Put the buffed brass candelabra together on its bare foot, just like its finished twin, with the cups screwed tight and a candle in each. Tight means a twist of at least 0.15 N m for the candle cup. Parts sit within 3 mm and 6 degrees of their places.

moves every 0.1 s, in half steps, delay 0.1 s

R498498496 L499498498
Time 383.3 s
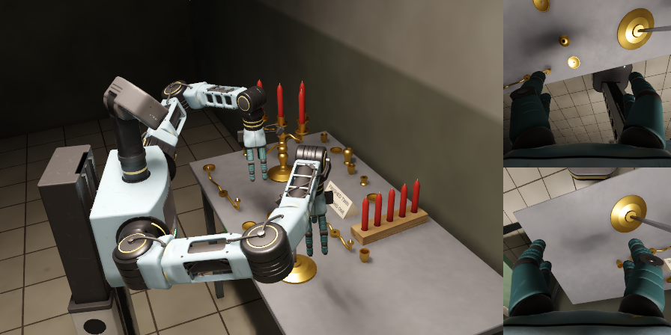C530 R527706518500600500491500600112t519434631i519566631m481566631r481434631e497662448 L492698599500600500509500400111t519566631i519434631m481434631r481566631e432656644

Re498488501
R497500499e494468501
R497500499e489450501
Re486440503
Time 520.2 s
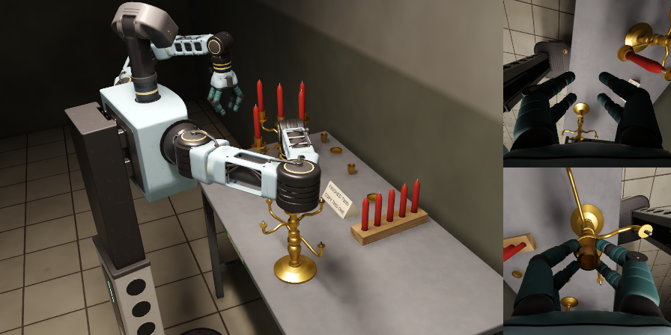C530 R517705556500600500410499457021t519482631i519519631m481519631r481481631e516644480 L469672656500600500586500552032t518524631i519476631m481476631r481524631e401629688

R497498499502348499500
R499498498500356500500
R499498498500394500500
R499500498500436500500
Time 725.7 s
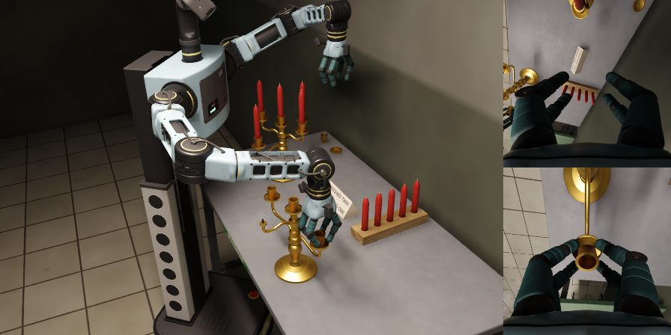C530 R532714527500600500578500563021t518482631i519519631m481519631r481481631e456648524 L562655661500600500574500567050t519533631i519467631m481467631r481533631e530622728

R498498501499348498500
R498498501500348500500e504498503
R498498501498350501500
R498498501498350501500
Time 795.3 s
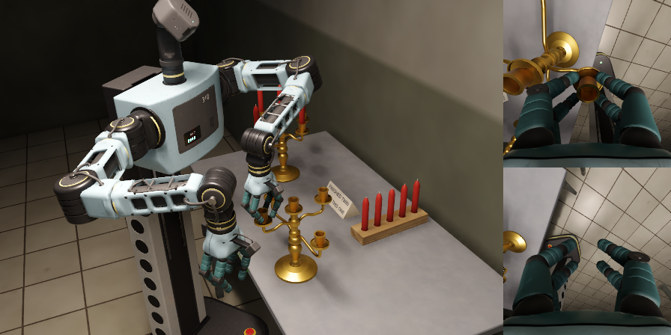C530 R477685459500600500437500422028t519478631i519522631m481522631r481477631e403641478 L496706546500600501425500434021t518519631i519481631m481481631r481519631e530630611

L499498503
hold
hold
Lt500494500i500505500m500506500r500495500
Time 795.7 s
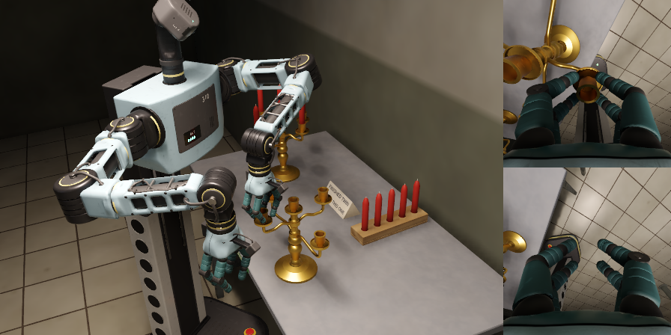C530 R477685459500600500437500422028t519478631i519522631m481522631r481477631e403641478 L496706546500600501430500429021t518519631i519481631m481481631r481519631e530630611

L499500503500504500500
L499500503500508500500t500494500i500505500m500506500r500495500
L499500503500512500500t500494500i500505500m500506500r500495500
L500498504500516500500t500499500i500505500m500506500r500495500
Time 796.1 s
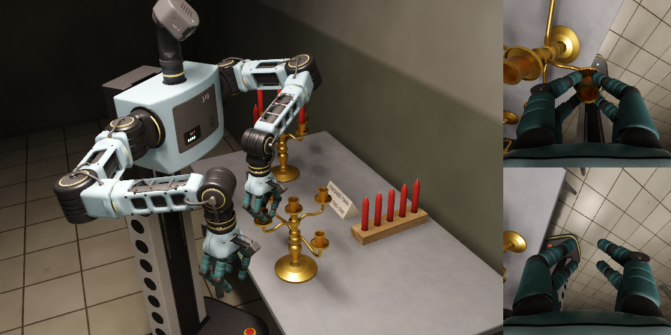C530 R477685459500600500437500422028t519478631i519522631m481522631r481477631e403641478 L495706546500600501428500431009t518512632i519487631m481488632r481513631e530630610

L500498504498526501500i500505500m500506500r500495500
L500498504498562501500i500505500m500501499r500500499
L499500503498600501500i500503500r500500499
L499500503500632500500t500493497i500507497m500509496r500491496e502514499
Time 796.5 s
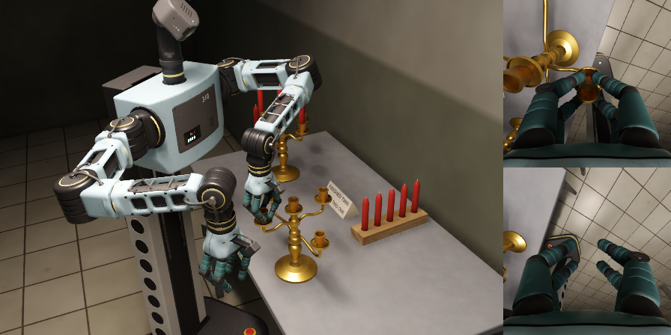C530 R477685459500600500437500422028t519478631i519522631m481522631r481477631e403641478 L496706546500600500412500452005t518513632i519491632m481491631r481513631e531631611

L497500504500648500500t500488495i500513493m500516493r500483493
L497498504500654500500t500486494i500518490m500520490r500479490
L498498505500656500500e503512501
L498496505500656500500
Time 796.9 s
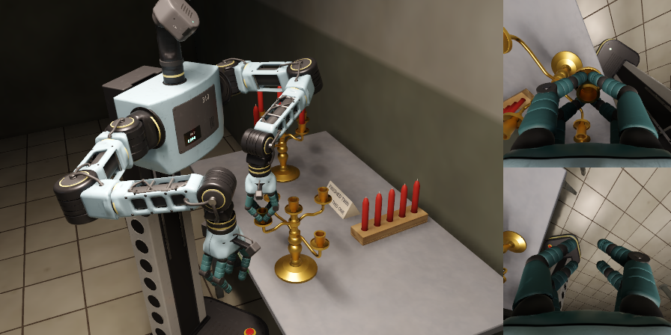C530 R477685459500600500437500422028t519478631i519522631m481522631r481477631e403641478 L496706546500600501404500528000t519507630i519493630m481496630r481507630e531633611

L498496505500658500500
L498496505500658500500i500517491e504512503
L498496505501658502500
L498496505501656502500e499504498
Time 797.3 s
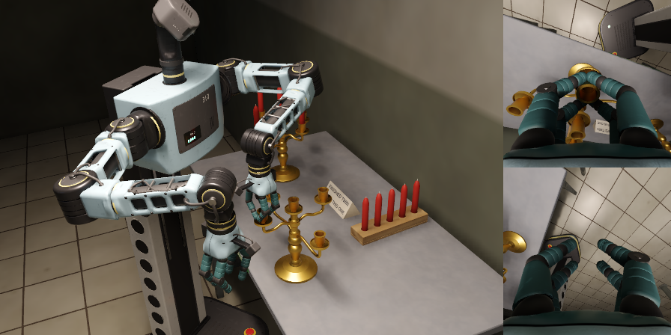C530 R477685459500600500437500422028t519478631i519522631m481522631r481477631e403641478 L495706546500600500456500590000t520506629i519493630m481498629r481505629e532635611

L500496504501656502500
L500496504500656500500
L500496504500658500500
L501496506500658500500e499504498
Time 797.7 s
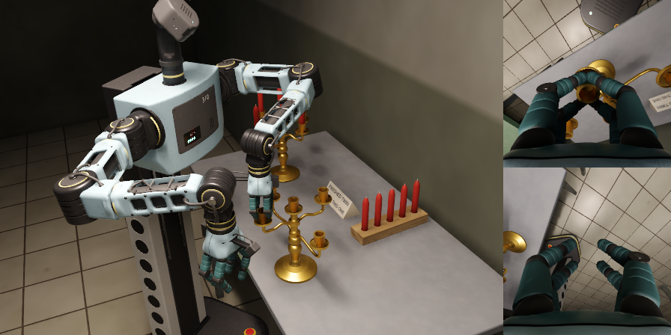C530 R476685459500600500437500422028t519478631i519522631m481522631r481477631e403641478 L495706545500600500536500593000t520506629i519493630m481498629r481505629e532637612

L503496505500658500500
L503496505500656500500
L503496505500656500500
L503496505500656500500e499502498
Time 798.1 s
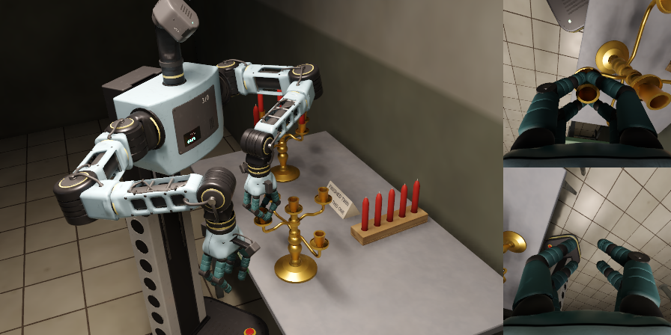C530 R476685459500600500437500422028t519478631i519522631m481522631r481477631e403641478 L495706546500600500593500537000t520506629i519493630m481498629r481504629e532638612

L502496504500658500500
L502496504500658500500
L502496504500658500500
L504496503500656500500e499502498
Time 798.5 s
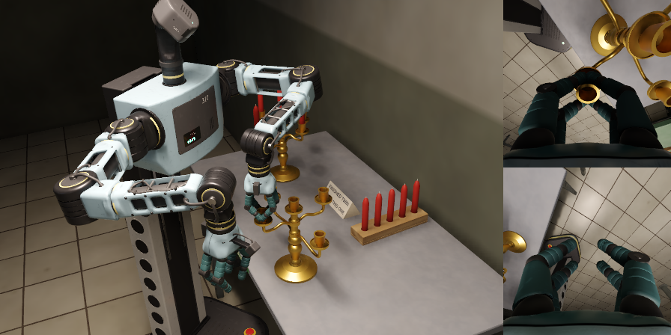C530 R476685459500600500437500422028t519478631i519522631m481522631r481477631e403641478 L495706546500600501590501456000t520506629i519493630m481498629r481504629e532639612

L504496503500656500500
L504496503498656501500
L502496504498656501500e500500500
L504496503498656501500
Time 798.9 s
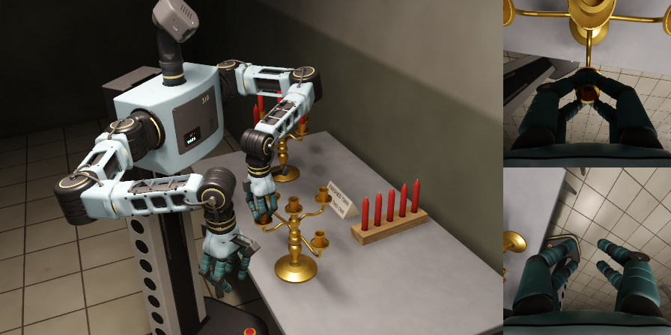C530 R476685459500600500437500422028t519478631i519522631m481522631r481477631e403641478 L495706546500600501529501404000t520506629i519493630m481498629r481504629e532640612

L504496503497650499500
L502496504497612499500
hold
L502494504500528500500
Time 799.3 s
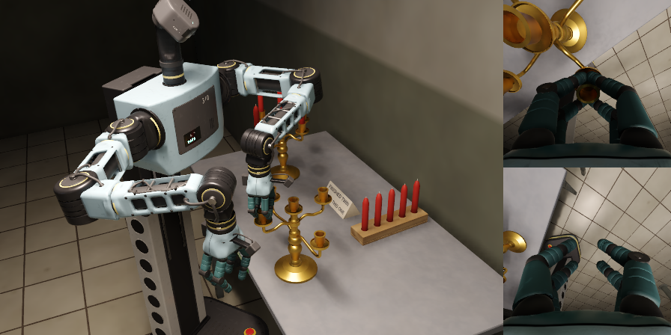C530 R477685459500600500437500422028t519478631i519522631m481522631r481477631e403641478 L495707546500600500464500407000t520506629i519493630m481498629r481505629e533640612

hold
hold
hold
L502494504500496500500r500486493
L502494504500488500500t499496498i500511494m500507496r500492496
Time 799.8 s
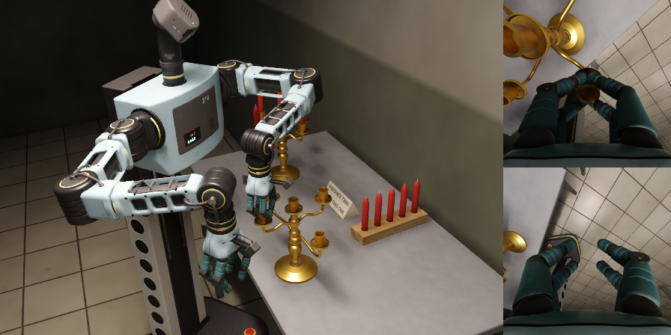C530 R477685459500600500437500422028t519478631i519522631m481522631r481477631e403641478 L495706546500600501460501408000t520506629i519493630m481498629r481505629e533640612

L502494504499472498500t499505500i500498499m500494500r500504500
L501496502499450498500t499511502i500489501m500484502r500512502
L501496502499416498500t499511501i500488501m500483502r500514502e500494500
L503496501498384501500t499510501i500489501m500484502r500514502
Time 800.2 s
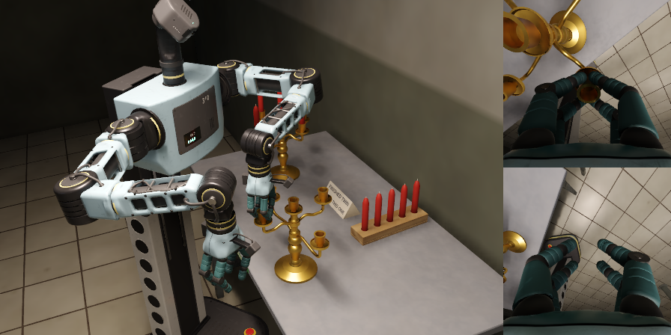C530 R477685459500600500437500422028t519478631i519522631m481522631r481477631e403641478 L495706546500600501474501403010t519513630i519487630m481490630r481510630e532640612

L503498501500360500500i500495500m500494500r500511501e500492500
L501500502500348500500t500501500i500499500m500499500r500503500
L497498504500344500500t500499500r500499500
L497498504499344498500t500498500r500497500e499494498
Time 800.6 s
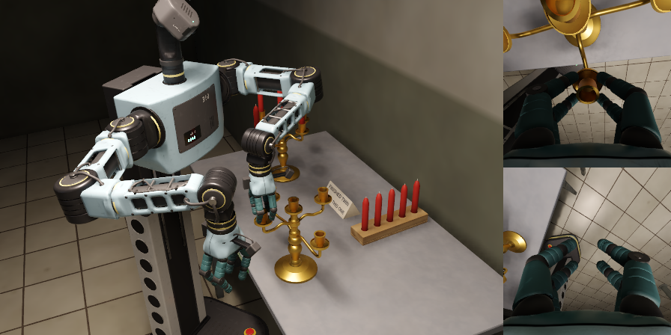C530 R477685459500600500437500422028t519478631i519522631m481522631r481477631e403641478 L496706546500600501543501410023t519520631i519481631m481480631r481521631e533639612

Re506504499 L497498504499344498500m500501500
L499500503500344500500e496488497
L499500503500344500500
L499498503500344500500
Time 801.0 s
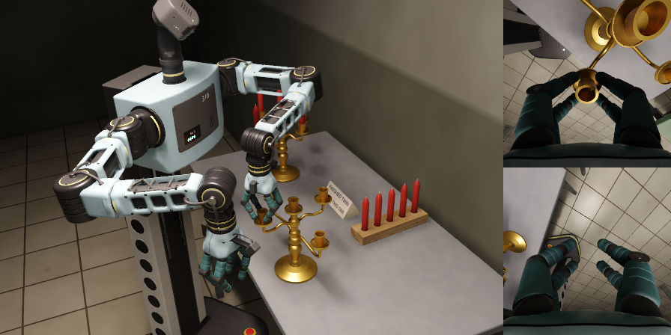C530 R477685459500600500437500422028t519478631i519522631m481522631r481477631e403641478 L495706546500600500596500471021t519519631i519481631m481481631r481519631e532638612

L499498503500344500500
L499498503500344500500e499494498
L499498503500344500500
L499498503500344500500
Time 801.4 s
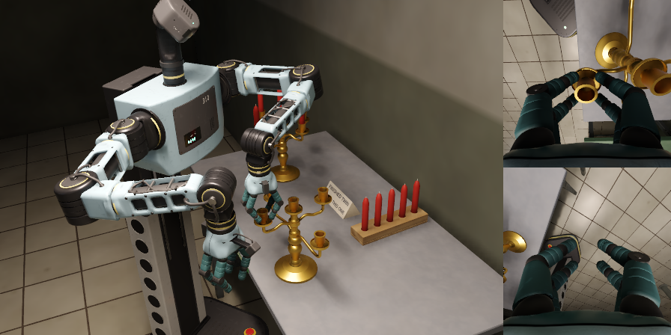C530 R477685459500600500437500422028t519478631i519522631m481522631r481477631e403641478 L495706546500600500587500550021t519519631i519481631m481481631r481519631e532637612

L499500503500342500500e500494500
L499500503499342498500
L499500503499342498500e496486497
L500500504499344498500
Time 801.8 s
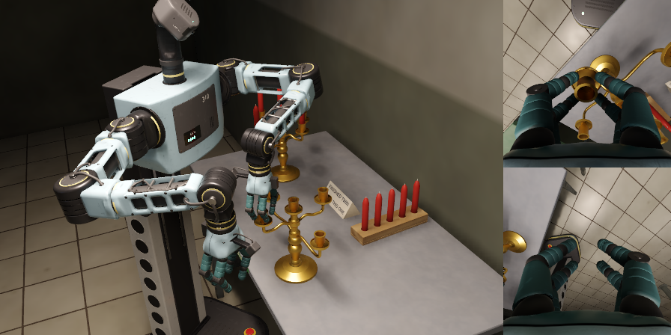C530 R477685459500600500437500422028t519478631i519522631m481522631r481477631e403641478 L495706546500600501521499598021t519519631i519481631m481481631r481519631e532636611

L500498504500344500500
L499498503498344501500
L499498503500344500500e496488497
L499498503499344498500
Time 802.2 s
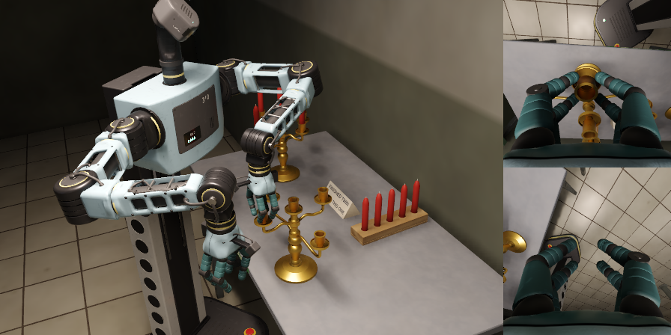C530 R477685459500600500437500422028t519478631i519522631m481522631r481477631e403641478 L496706546500600501443500582021t519519631i519481631m481481631r481519631e532635611

L499498503499344498500
L499500503499344498500
L499500503500344500500e496486497
L499498503500350500500
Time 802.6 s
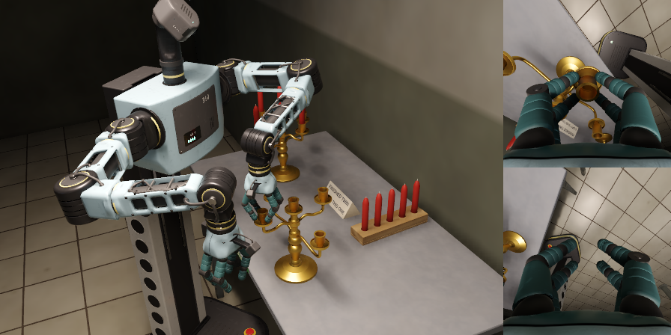C530 R477685459500600500437500422028t519478631i519522631m481522631r481477631e403641478 L496706546500600501401500514021t519519631i519481631m481481631r481519631e531633611

L499498503500388500500
hold
hold
hold
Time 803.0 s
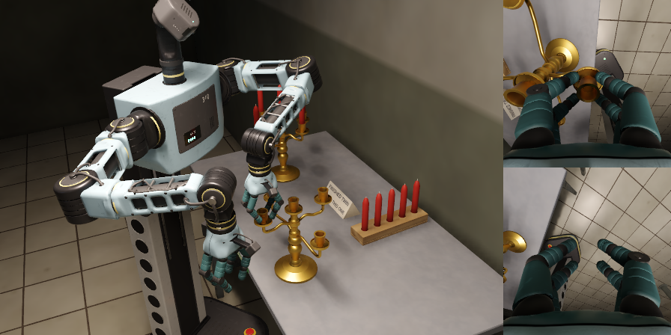C530 R477685459500600500437500422028t519478631i519522631m481522631r481477631e403641478 L496706546500600501409500458021t519519631i519481631m481481631r481519631e531631611

hold
hold
Lt500495500i500505500m500504500r500495500
L499498503499504498500
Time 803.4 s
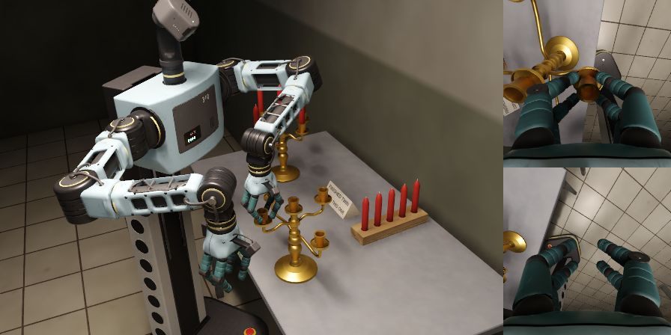C530 R477685459500600500437500422028t519478631i519522631m481522631r481477631e403641478 L496706546500600501410500456019t519517631i519482631m481482631r481518631e531631611

L499498503499508498500t500495500i500505500m500504500r500495500
L500500504500512500500t500495500i500505500m500504500r500495500
L500500504500516500500t500495500i500505500m500504500r500495500
L500500504500526500500t500495500i500505500m500504500r500495500
